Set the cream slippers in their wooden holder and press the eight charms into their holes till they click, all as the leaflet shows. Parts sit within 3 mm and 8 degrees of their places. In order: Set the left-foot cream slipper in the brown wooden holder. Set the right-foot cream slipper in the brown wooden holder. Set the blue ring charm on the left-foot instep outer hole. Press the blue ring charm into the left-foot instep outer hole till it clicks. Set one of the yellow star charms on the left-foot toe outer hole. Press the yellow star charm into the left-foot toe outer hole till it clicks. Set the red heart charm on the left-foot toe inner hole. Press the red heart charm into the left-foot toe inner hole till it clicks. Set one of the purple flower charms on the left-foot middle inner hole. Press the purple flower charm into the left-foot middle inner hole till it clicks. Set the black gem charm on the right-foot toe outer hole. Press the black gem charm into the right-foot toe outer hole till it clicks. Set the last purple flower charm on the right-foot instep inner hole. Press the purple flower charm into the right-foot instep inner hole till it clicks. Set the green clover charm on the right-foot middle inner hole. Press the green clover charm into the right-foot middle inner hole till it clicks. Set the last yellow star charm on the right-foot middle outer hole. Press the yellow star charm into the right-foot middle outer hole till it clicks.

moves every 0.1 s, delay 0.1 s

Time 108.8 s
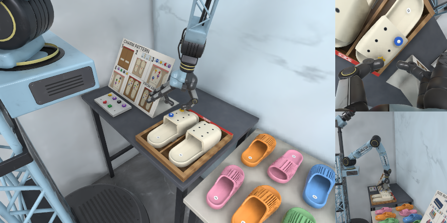C538 R511631430481598494402482511031t500469663i530624658m500524660r470625657e523462377

R461483494501470501500t500505496i500501499
R453488495501464501500t500506495
R451493497500462500500t500504497
R451497501500461501500
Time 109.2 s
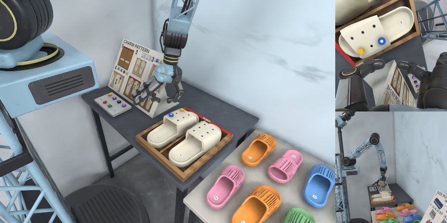C538 R492625428486598486410481461026t500474658i530623658m500524660r470625657e517454386

R452499505501461501500e492500536
R453502508501461502500
R454504511500462502500
R456507516500462502500
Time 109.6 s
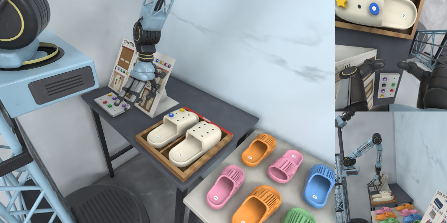C538 R471625431494598481448481417026t500474658i530623658m500524660r470625657e514456404

R457508519501462502500
R459509520501462502500e487518550
R460510522501461502500e485520550
R461512524501461502500
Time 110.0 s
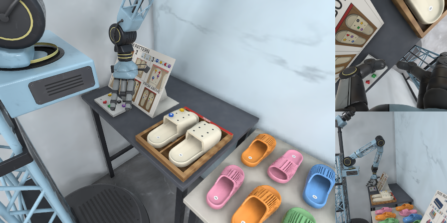C538 R454630440502598481505481402026t500474658i530623658m500524660r470625657e508464426

R463512524502462502500
R464512524502462502500
R465512524501462502500
R466512524501462501500e470516541
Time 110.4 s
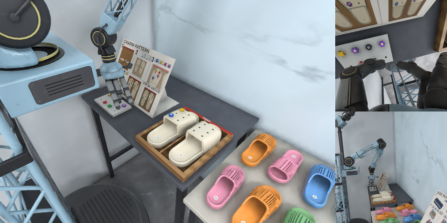C538 R438635451509599486559484421026t500474658i530623658m500524660r470625657e496471448

R467512523502462501500e469516537
R469513522502463501500e467514535
R471515520501465500500e467514533
R477516516501472500500e474516526
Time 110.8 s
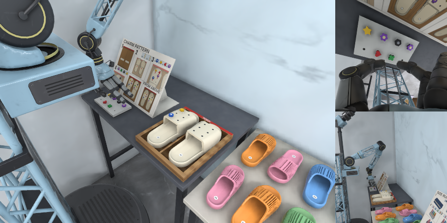C538 R425641461513599494593485466026t500474658i530623658m500524660r470625657e482478464

R485516511501481500500e483516518
R494510505501491500500
R498503501
hold
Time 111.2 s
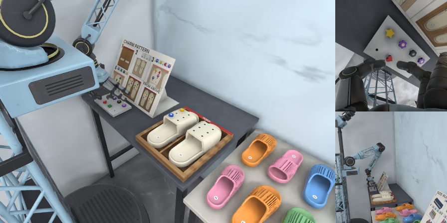C538 R421646464514599497597486483026t500474658i530623658m500524660r470625657e477482469

hold
R500504500500500501500
R499508499
R500509499
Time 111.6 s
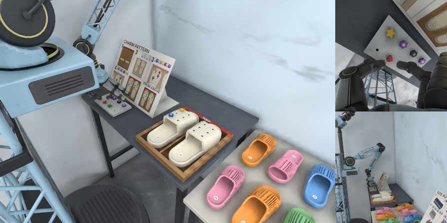C538 R420647464513599498598486483026t500474658i530623658m500524660r470625657e478484470

R500509499
R499507499
R500505500
hold
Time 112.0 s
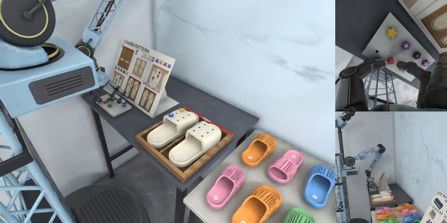C538 R420651464513599498598486483026t500474658i530623658m500524660r470625657e478487471

R500501500
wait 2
Rm500498500
Rt500504500m500495500
Rt500507500m500492500
Rt500510500m500495500
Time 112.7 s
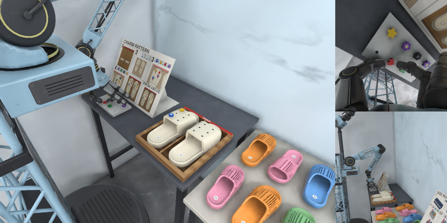C538 R420651464513599498598486483021t500476658i530623658m500521660r470625657e478488471

Rt500504500m500495500
Rt500503500m500495500
Rt500498499i500501499m500498499
Rt500500498i500498501m500496497r500497503
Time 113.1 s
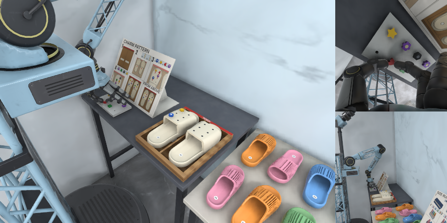C538 R420651464513599498598486483011t500481658i530623658m500516661r470625657e478487471

Ri500494505m500496497r500493506
R500497500t500502499i500494505m500497499r500492507
R500494500r500493505
R500490499r500496503
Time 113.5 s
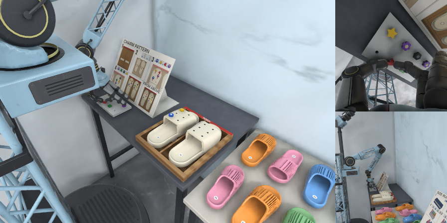C538 R420650464513599498598486483011t500480657i530615665m500515660r470618663e478486470

R501487499500501501500i500500499m500497499r500497502
R503484497500503501500r500494504
R508481494500508500500t500502499i500501499m500496498
R518479488499518500500t500503499i500503498r500495504
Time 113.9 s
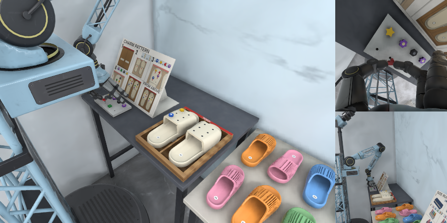C538 R421644463512599497597487479011t500481657i530610669m500515660r470612667e479479466

R528478481498527500500r500495503e530479468
R535480476498533500500i500503498m500495498
R538484473498536499500i500499500r500499500
R539487473498537498500r500497502
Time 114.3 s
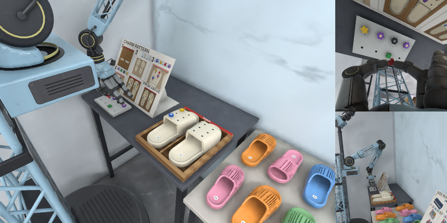C538 R434635454510599490579486441011t500481658i530613667m500515660r470606671e493470450

R541487473498537498500i500499501r500495503
R543487473498537498500i500495503r500495503e529481449
R544488472498536498500
R546489473498536498500i500497502
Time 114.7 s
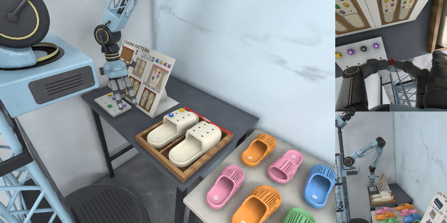C538 R451629442505598483534482408010t500481658i530609669m500515660r470602673e505461428

R548489474498536497500i500497502m500495497r500499500
R550491475498537497500
R551492477498537498500i500498501r500498500e513486448
R552494481498536498500e513491449
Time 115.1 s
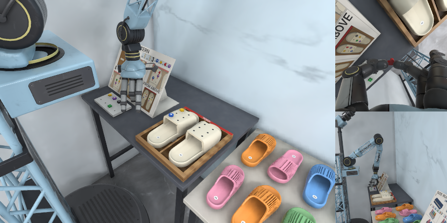C538 R472625431498598480479480404010t500481658i530605672m500515660r470601673e511453405

R553496483499536498500e510495453
R553498487499536498500i500498501e510499456
R553500490499536498500e511503459
R554502492499536499500
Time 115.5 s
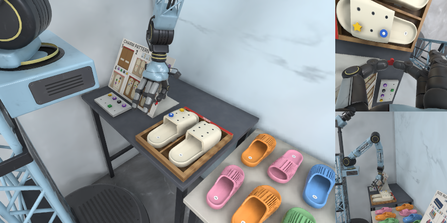C538 R495623424490598481431479431010t500481658i530604672m500515660r470599673e516452384

R554503495499536499500
R551506498500535499500
R547509500500533500500
R536512501500525500500
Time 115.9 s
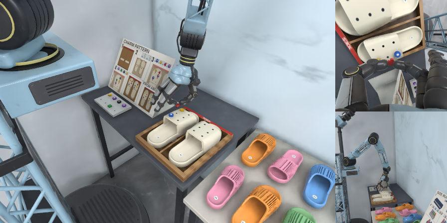C538 R518625422482598488405479477010t500481658i530603673m500515660r470600673e521459372

R524513501500516500500
R511509501500508499500
hold
hold
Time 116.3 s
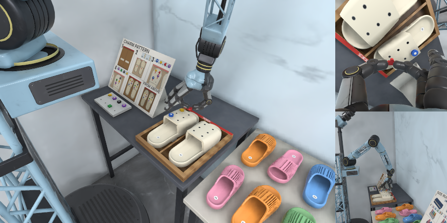C538 R527630422479597492402479499010t500481658i530603673m500515660r470600673e524463370

hold
R500504500
R499509500
R499510500500499500500
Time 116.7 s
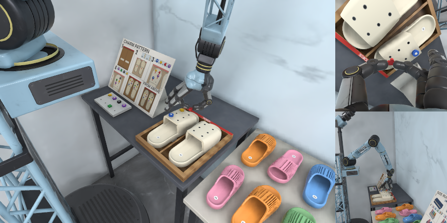C538 R527631422479598492402479498010t500481658i530603673m500515660r470600673e524464371

R499508500
R499506500
R499506499
R500505499
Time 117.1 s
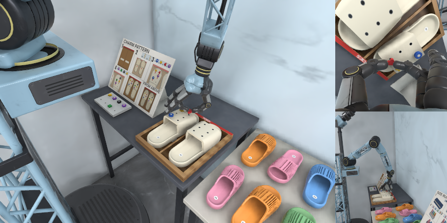C538 R526634422479598492402479497010t500481658i530603673m500515660r470600673e525466372

R500504500
R500503500
R501502500
hold
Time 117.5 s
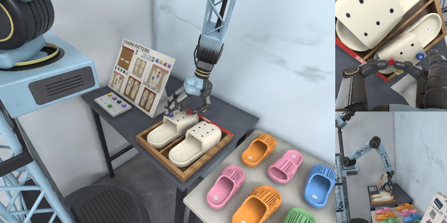C538 R526636422480598492402479497010t500481658i530603673m500515660r470600673e526467373

hold
hold
Rt500502500i500499500m500497499
R500499500t500501500i500499500m500499500
Rt500499500i500501500m500501500
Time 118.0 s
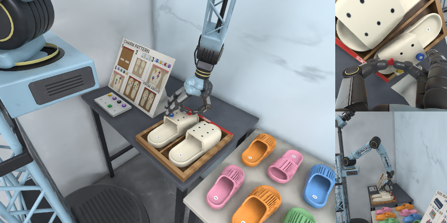C538 R527636422480598492402479497010t500481658i530602673m500515660r470600673e526467372

R499499500i500501500
R498495501t500498500m500502500
R496492501t500496500i500508495m500505500r500510494
R490493500t500493501i500513491m500508500r500514492
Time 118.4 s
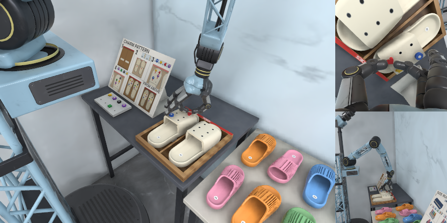C538 R526634422480598492402479497014t500479658i530604672m500517660r470601672e525466372

R485496499t500495500i500517488r500519488
R487501499i500512490m500504500r500514490
R493505500i500509493r500511492
R498507499500500501500i500504496
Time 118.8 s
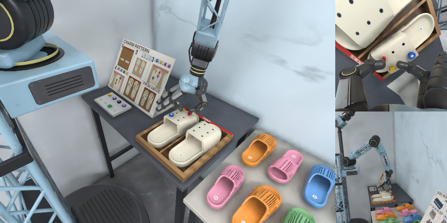C538 R521634422480598492402480497025t500474658i530620662m500523660r470621660e524464374

R501508499r500504497
R501510499i500505496
R501511499
R500510499t500497504
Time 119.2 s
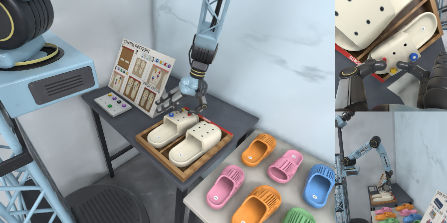C538 R522636422480598492402480497022t500478654i530623658m500523660r470624657e525466375

hold
Rt500494507
Rt500493508
R498506499t500491509
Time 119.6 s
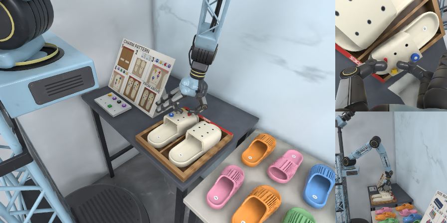C538 R522637422481598492402480497021t500479653i530625657m500523660r470624657e525466375

R495500499
R492492500t500489510
R489487500500499502500
R486483500500497501500t500494504
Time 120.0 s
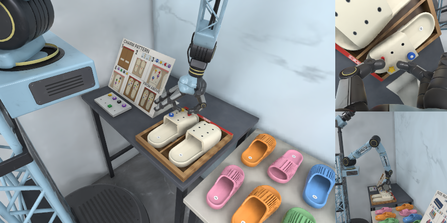C538 R519633422480598492402479497029t500470662i530625657m500523660r470624657e523463374

R472482502500492500500t500502498
R456485504500487500500t500505495
R446490507499484501500
R442495509499482501500t500504497
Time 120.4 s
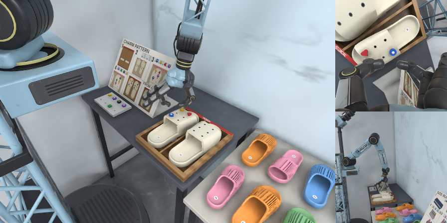C538 R502627424482598488404479480027t500472659i530625657m500523660r470624657e517454382

R441498512500479501500
R441500517501477501500
R444502522501475501500
R446505527502473502500
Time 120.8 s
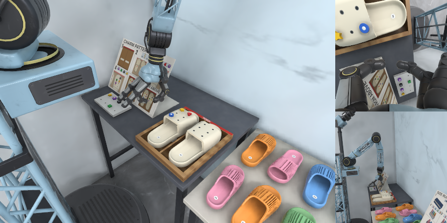C538 R477626431486598484417479448025t500474658i530625656m500523660r470625657e510451405

R449508532502472502500
R452511535502471502500
R455513538502471502500
R458515541503471502500e483525550
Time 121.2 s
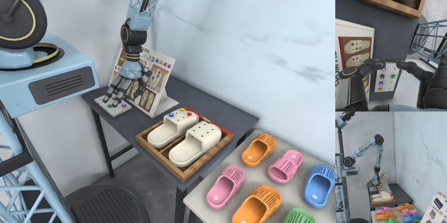C538 R456631446491598481448479417025t500474658i530625656m500523660r470625657e502458430

R459516542503471501500e481526548
R460516542503472500500
R462517541503474500500
R465518538504476500500
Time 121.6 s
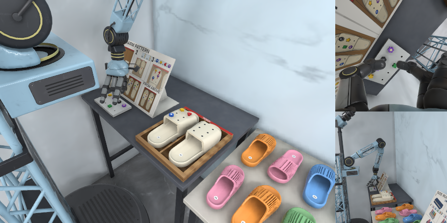C538 R439638465498598482488482402025t500474658i530625656m500523660r470625657e492470451

R474519528503482500500
R483517517502489500500
R493511508
R499503502501499500500
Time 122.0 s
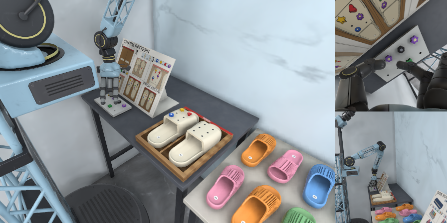C538 R431646474501599485507485401025t500474658i530625656m500523660r470625657e486478461

hold
hold
R500505500501500501500
R500509500
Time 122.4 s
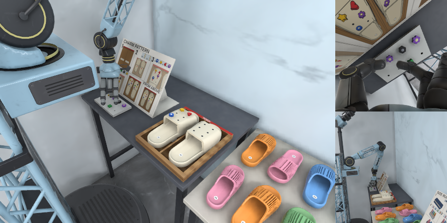C538 R431646474501599486507486401025t500474658i530625656m500523660r470625657e486478461

R500510499
R500509500501500500500
R500508500
R500505499
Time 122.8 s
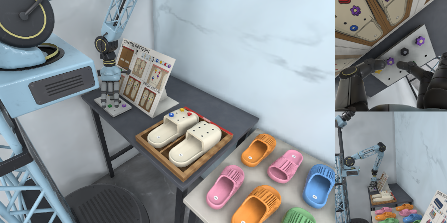C538 R431650474500599486507486401025t500474658i530625656m500523660r470625657e486482463

R500502500
hold
R500500500
hold
Rm500498500
Rt500504500m500495500
Rt500508500m500495500
